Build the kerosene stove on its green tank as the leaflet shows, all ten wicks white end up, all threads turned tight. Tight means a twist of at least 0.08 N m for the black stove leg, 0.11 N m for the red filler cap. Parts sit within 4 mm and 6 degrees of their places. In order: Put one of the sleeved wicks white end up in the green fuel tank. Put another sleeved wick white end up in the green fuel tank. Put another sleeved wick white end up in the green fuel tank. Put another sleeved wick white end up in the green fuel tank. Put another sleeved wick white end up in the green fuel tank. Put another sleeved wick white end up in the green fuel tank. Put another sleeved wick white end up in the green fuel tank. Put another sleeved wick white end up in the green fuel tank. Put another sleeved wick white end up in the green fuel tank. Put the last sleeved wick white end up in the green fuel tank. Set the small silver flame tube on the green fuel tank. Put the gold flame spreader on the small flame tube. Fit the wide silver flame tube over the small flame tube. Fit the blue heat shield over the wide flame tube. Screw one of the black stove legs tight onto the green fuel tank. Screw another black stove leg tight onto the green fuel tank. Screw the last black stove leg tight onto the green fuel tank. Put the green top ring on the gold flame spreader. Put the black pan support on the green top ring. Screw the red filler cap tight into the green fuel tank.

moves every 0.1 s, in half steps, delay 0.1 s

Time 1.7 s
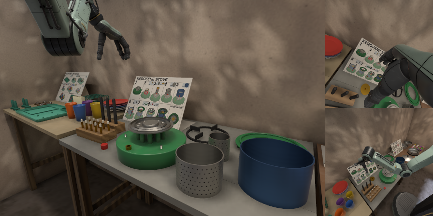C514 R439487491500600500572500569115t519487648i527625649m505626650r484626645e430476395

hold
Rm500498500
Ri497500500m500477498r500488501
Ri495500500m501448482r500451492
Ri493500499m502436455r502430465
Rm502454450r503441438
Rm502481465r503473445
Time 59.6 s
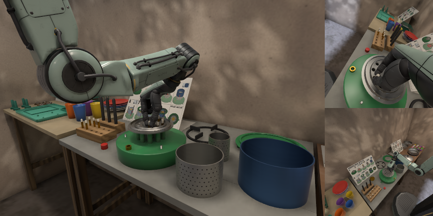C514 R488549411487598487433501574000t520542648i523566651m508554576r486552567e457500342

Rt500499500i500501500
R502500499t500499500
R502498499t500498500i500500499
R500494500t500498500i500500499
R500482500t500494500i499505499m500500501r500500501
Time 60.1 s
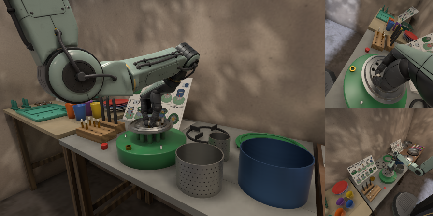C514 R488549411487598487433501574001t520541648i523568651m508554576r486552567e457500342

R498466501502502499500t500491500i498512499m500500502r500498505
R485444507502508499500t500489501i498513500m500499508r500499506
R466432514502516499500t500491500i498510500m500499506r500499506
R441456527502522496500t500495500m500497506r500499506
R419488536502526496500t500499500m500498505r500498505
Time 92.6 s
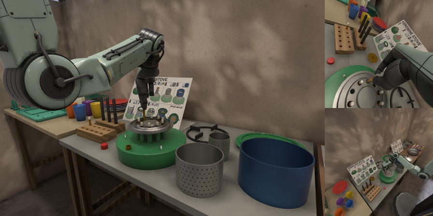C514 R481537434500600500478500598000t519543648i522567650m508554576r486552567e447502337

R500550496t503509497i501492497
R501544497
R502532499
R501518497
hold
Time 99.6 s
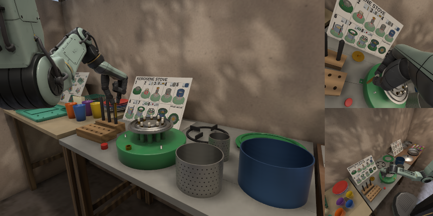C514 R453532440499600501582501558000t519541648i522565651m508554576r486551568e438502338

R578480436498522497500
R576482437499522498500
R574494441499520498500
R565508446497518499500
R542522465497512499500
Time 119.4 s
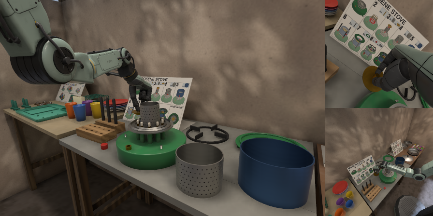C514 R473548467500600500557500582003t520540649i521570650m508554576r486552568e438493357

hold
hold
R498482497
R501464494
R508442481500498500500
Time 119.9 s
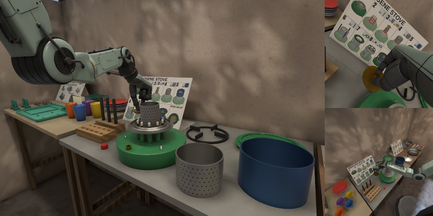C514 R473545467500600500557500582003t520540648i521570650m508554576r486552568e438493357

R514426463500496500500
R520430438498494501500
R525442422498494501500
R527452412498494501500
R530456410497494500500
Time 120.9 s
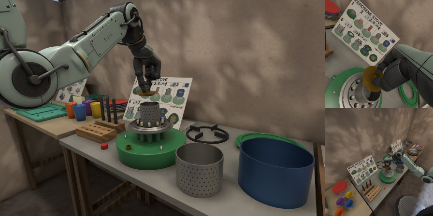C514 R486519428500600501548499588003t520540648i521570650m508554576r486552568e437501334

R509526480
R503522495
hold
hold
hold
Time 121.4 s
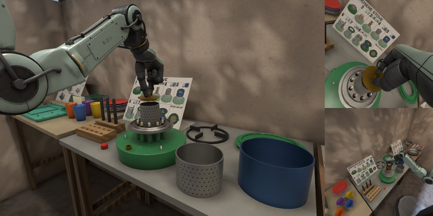C514 R488522423500600500547500588003t520540648i521570650m508554576r486552568e435502329

hold
R502510503
R505522503
R504522502
R502518499
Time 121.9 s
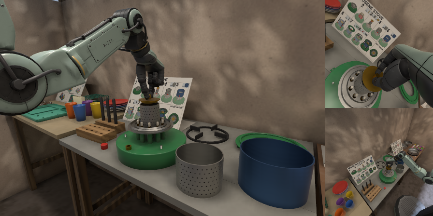C514 R489525424500600500547500588003t520540648i521570650m508554576r486552568e435502328

R500514500
R500510500
hold
R500502500
Rt503509498
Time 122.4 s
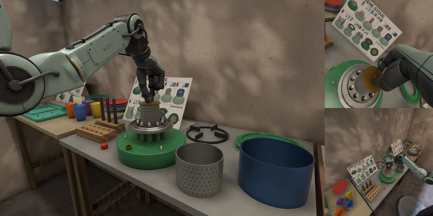C514 R489528424500600500547500588003t520540648i521570650m508554576r486552568e435502328

R499500498
hold
hold
R500498500t500505499i500495499
Rt499500500i500501500
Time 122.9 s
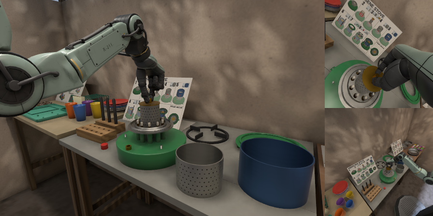C514 R489528423500600500547500588003t521539649i521569650m508554576r486552568e434502327

hold
R500498500t500499500
Ri500500499
Rt501499500i500501500
Rt500495500i499505500m500500501r500500501
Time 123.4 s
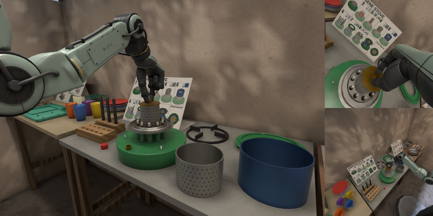C514 R489528423500600500547500588006t520537649i521571650m508554576r486552568e434502327

Rt500491499i499510500m500501504r500498505
R500496500t499490500i498512500m500498508r500499506
R500492500t499490500i499512500m500499505r500499506
R500480500t499490500i499511500m500499507r500499506
R503472495t500489500i500510500m500500506r500498505
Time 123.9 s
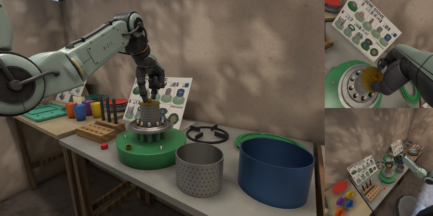C514 R489526423500600500547500588025t520525649i520586650m508553583r487551575e435502328

R522486470t500489500i500510500m500499505r500498504
R541508442t500489500i500510500
R551526426t500489500i500511500m500500501
R553538422498498501500t500489500i500511500
R553544422t500489500i500511500
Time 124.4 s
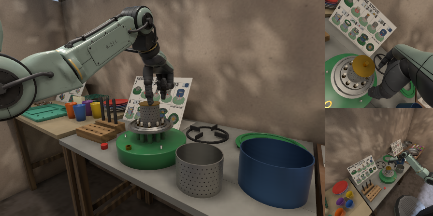C514 R498527411500600500547500588050t519508649i520603650m508552589r487548579e434502324

R554542424t500489500i500511500
R554542424t500489500i500511500
R556542422t500489499i500508499
R555544421t500492498i500509498
R554542424
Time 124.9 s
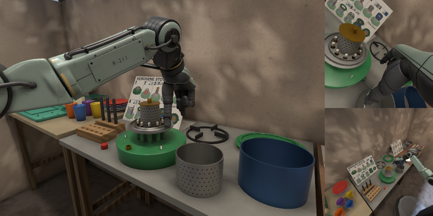C514 R513539389500600500546500589077t519490648i519619650m508552589r487548579e432503318

R551542426
R546542433
R531540455
R515534480
R503518495
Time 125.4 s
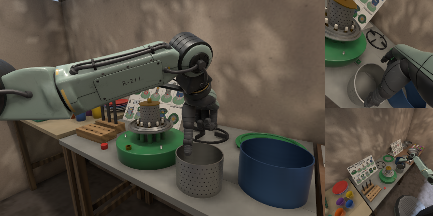C514 R524551372499600500546500589082t519487647i519625648m508552589r487548579e433503317

R502504499
R500500500
R500500500500500500500
hold
hold
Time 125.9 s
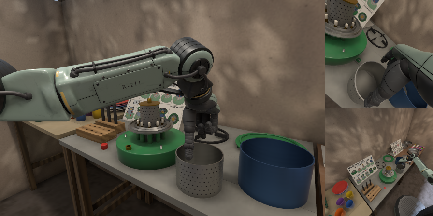C514 R525552372500600500546500589082t519487647i519625648m508552589r487548579e433503317

Rt500497500i501504499m499501504r500500501
Rt500488495i503516492m498509519r499501512
Rt500478488i505524486m497543543r497523543
Rt501476483i506525480m498581538r496573552
Rt503482485i504516484m499592513r497602527
Rt501490490i503508491r500580499
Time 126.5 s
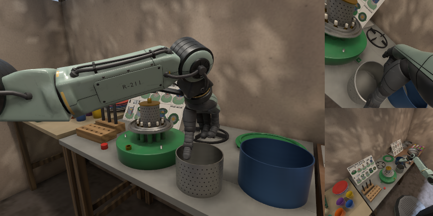C514 R525552372500600500546501589115t519470639i523643640m506576625r485558611e434503317

Rt497496495i501503496m500525491r502533490
Rt498498498m500506497r501512493
Rt499501500i500498502m500500501r500504499
R500516500t501505503i500494506m500496504r500499503
R499536498t500508508i500491509m500492508r500493508
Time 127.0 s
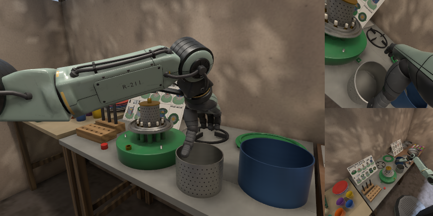C514 R525552372500600500546500589115t519456626i527654627m505655627r484654624e433503317

R499544498t500511509i500489509m500490509r500490509
R500542500502500499500t500512509i500489509m500489509r500489509
R500532500t500511507i500489508m500489508r500489508
R499520498i500489508m500489508r500489508
R500510500t500500502i500489507m500489508r500489507
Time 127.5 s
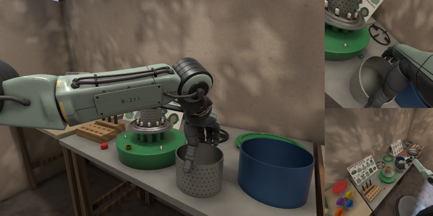C514 R525562372500600500546500589115t519471638i527639641m505641640r484640637e433503317

Rt500491495i500489507m500489507r500489506
Rt500494496i500496501m500501499r500496502
Rt500502500i500498500m500503497
Rt500508504i500500499
Ri500500499
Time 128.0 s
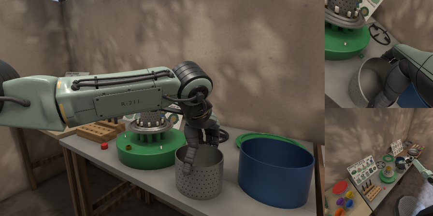C514 R525563372500600501546499589115t520465635i527631647m505631647r484628644e433503317

Ri500499499
Rt499503501i500498500
Ri500497500
Rt499504502i500496500m500499500
hold
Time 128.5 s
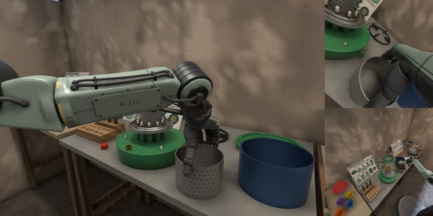C514 R525563372500600501546499589115t520472639i527634646m505633645r484629644e433503317

Rt500507503i499490503m500493503r500499501
Rt501511504i500491504m500493504r500495502
R500498500t501511503r500494501
R500488500t500511503i500488505m500496502r500494501
R500470500i499484505m500495501
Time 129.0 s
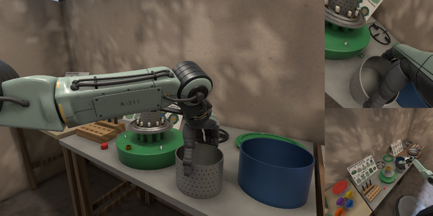C514 R524563372500600500546500589115t521479642i528634646m506628648r484624645e433503317

R500440500t498510503i499482506m500494501r500497501
R498412501t498511503i499483506
R500398500
R500394500
R498394504
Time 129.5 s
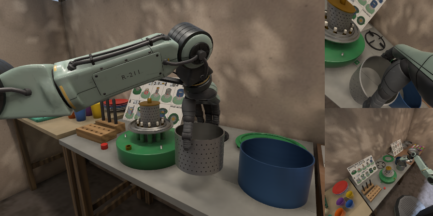C514 R524543372501600500546499589115t521480643i528635645m505628649r484623646e434503317

R494396512
R481404528
R468412546
R454432562
R447448575t496510502i498482506
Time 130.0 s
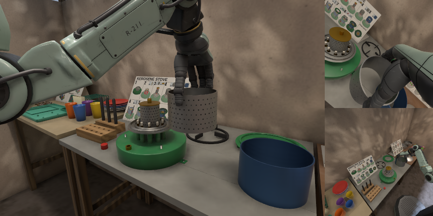C514 R520519377501600500547500589115t521480643i528635645m505628649r484623646e440502320

R442460579
R441466580
R441468580
R442466582
R442466582
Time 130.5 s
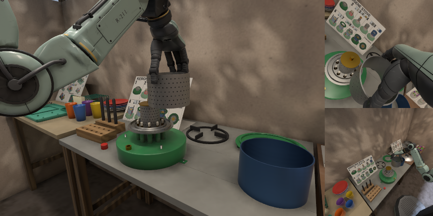C514 R505508399500600500547500588115t520480643i527634646m505628649r484623646e441501326

R441468580
R442480579
R446492573t497509502i499483506m501493501r501496501
R463510550
R483524521
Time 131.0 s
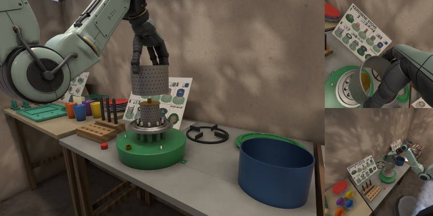C514 R488502423500600500546500589115t520480643i527635645m506628649r484623646e442499337

R497522502
hold
R502500499
hold
hold
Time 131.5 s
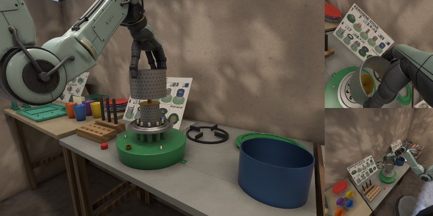C514 R487506424500600500546500589115t520479643i528635645m506628649r484623646e440500337

R501512502
R502526503t496509502r501497501
R502544503
R500560500
R499566498
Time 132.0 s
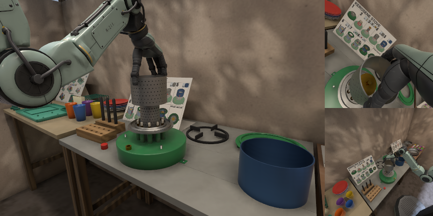C514 R487513425500600500546500589115t519479643i528635645m506628649r484623646e439500334

R499566498
R500564500
R500560500t498508501i498481506r501498500
R500544500
R499528498
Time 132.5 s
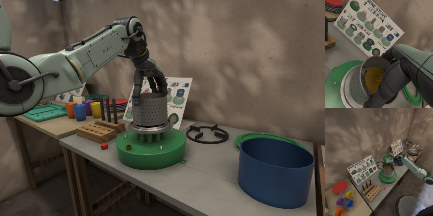C514 R487531425500600500546500589115t519479642i528633646m506627649r484622646e434502327

R499516498t498509502i498484505m500495500r501497501
R500510500
hold
hold
Rt498509503i498487505m501496501r500498500
Rt499503501i499495502m500498500r500499500
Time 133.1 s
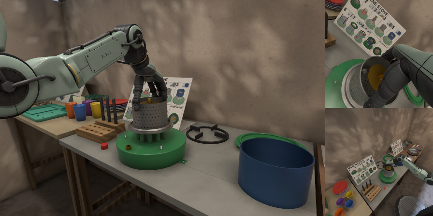C514 R487534425500600501546499589115t519478642i527632646m505627649r485622646e433502326

Rt500500499i500499500m500500499r500501500
R500500500t500499499i500499500m500500499
R500496500m500501500r500501500
R500492500t498500500i500500499m500501500r500501500
R500486500t500498499i500502499m500503499r500503499
R500478500t506494496i500506495m500507495r500508496
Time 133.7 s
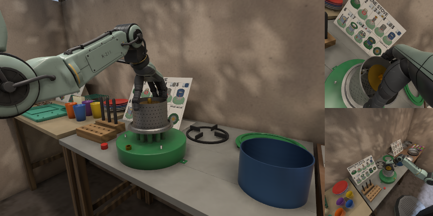C514 R487534425500600500546500589115t519476641i527633645m505629648r484624646e433502326

R500464500t501490495i500510493m500510493r500513492
R500456500t498490494i500509492m500513491r500515490
R500462500t497495497r500510493
R500476500t499500500r500509494
R500488500t500503502
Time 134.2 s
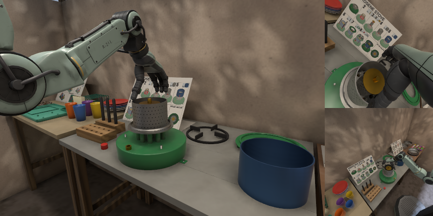C514 R487525425500600501546499589115t519464634i527644637m505643638r484640636e435502328

hold
hold
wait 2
Rt500502501i500498503m500499501
Rt502507505i500491507m500495504r500497503
Rt501513509i500490509m500488509r500493506
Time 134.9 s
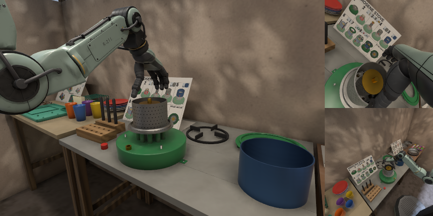C514 R487523425500600500546500589115t519468637i527644636m505644637r484645633e435501329

Rt497517509i500490508m500484511r499488509
Rt501513506i500488506m500487508r500484509
Rt500507503i500489504m500492504r500488507
Ri500495502
hold
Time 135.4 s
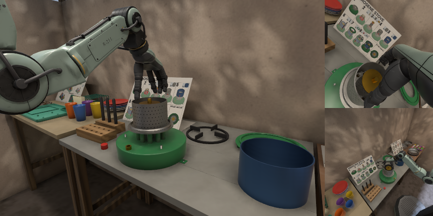C514 R487523425500600500546500589115t520486647i527623650m505627649r484629644e435501329

R500496500t500506501i500501500m500498500r500497500
R502484499500498500500t500510501i500495500m500495500r500494500
R506470498498494501500t500512501i500491501m500492500r500492500
R523460490494484502500t500511500i500490500m500490500r500491500
R539460479492474503500t500510500i500490500m500489500r500490500
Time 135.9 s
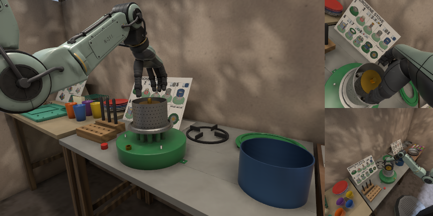C514 R487520424500600500545500590103t520497649i527618650m505621650r484621646e437501331

R556486468492468503500t500510500i500490500m500489500r500489500
R570518460490466503500t500511500i500490500m500489500r500489500
R576534458490466503500t500511500i500490500m500489500r500489500
R576538458490468503500t500511500i500490500m500489500r500489500
R573538457490468500500t500510500i500490500m500489500r500489500
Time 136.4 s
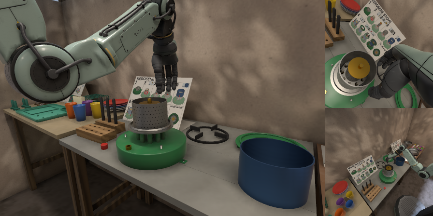C514 R503519415498600491516509598070t520513649i527601650m505603650r484604645e449498336

R573538457490466497500t500509500i500489500m500489500r500489500
R573538457489466499500t500508500i500489500m500489500r500490500
R573538457489468499500t500507500i500494500m500494500
R573538457490468497500t500502500i500495500m500495500r500495500
R573538457492468496500t500502500m500496500r500496500
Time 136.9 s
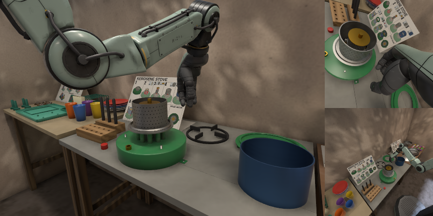C514 R522529404502598483487518598042t520526649i527586650m506587650r484588646e463493339

R573538457491466495500t500502499i500496499m500498499
R572538456491466495500t499500500i500499500m500499500
R572538456491466495500t500501500i500499500
R572538456491468495500t500505499i500497499m500498500
R569536458492468493500t500501500i501500500m499500500
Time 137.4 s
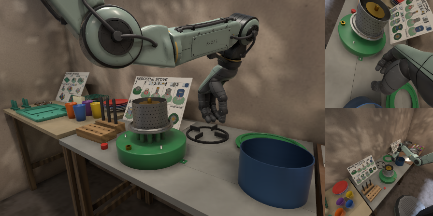C514 R545541390512596476455527585035t519529649i527582650m506583650r484584646e479484342

R564532462492470493500i500502500
R548524470495476494500
R531514481498484497500i500501500
R514508492m501500500
R504500499
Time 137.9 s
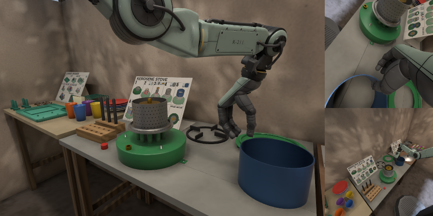C514 R560549381522594474437534570034t519530648i527583650m505583650r484584645e492473343

R500500500500500497500
hold
hold
R500510503
R501520504
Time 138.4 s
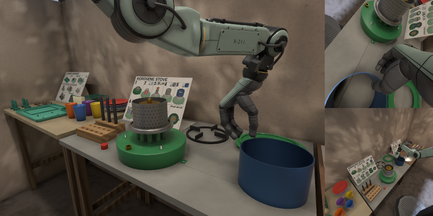C514 R561549380523594475437534570034t519530648i527583650m506583650r484584645e492473343

R501528504
R501530502
R500528500
R500522500
R500512500
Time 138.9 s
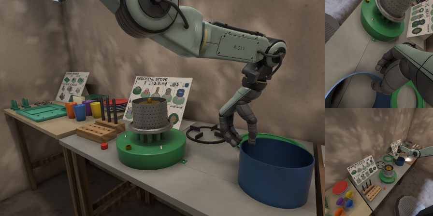C514 R561556381523594474437535570034t519530648i527583650m506583650r484584645e495470344

hold
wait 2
Rt500501500i500499500m500499500r500498500
Rt500504500i500495500m500495500r500495500
hold
Rt500504500i500495500m500495500r500495500
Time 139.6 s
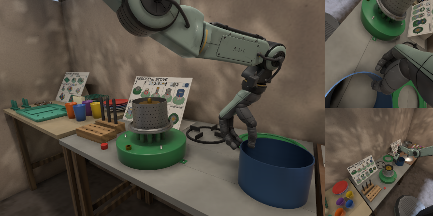C514 R561558381523594475437535570033t519530648i527582650m506583650r484582646e495470345

Rt500504500i500495500m500495500r500495500
Ri500495500m500495500r500495500
Rt500503500i500495500m500495500r500495500
Rt500504500i500495500m500495500r500495500
Rt500504500i500495500m500495500r500495500
